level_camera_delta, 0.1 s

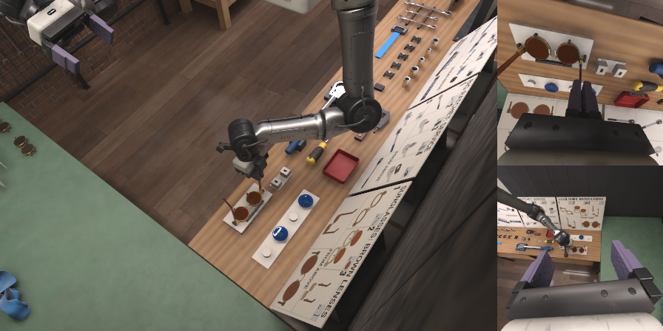R -368 440 587, 76 51 -41, -44 -7 -90, 94. L -79 937 573, 13 98 -11, 62 0 78, 3. Camera 1070, -9 84 54, 99 11 0

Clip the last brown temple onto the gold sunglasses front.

L500502500500500500497
